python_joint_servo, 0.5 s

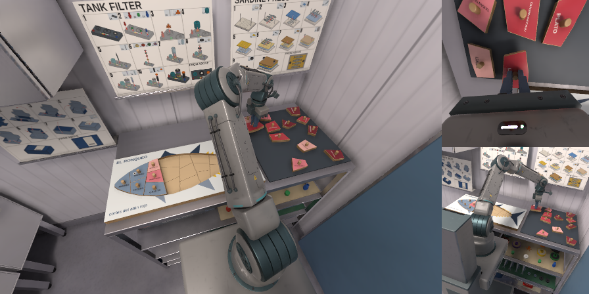R joints -10 50 -54 87 43 65 28, 586 -228 65, 0 0 -100, -99 -16 0, 11. Torso joints 533. Base. Head -17 49. Camera -2 127 641, 63 -19 -75, -29 -96 0
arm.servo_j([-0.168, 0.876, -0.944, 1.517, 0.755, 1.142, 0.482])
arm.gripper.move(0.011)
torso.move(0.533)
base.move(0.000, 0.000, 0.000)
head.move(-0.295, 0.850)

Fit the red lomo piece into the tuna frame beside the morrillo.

arm.servo_j([-0.289, 0.728, -0.892, 1.627, 0.622, 1.098, 0.197])
arm.gripper.move(0.000)
base.move(0.000, 0.000, 0.001)
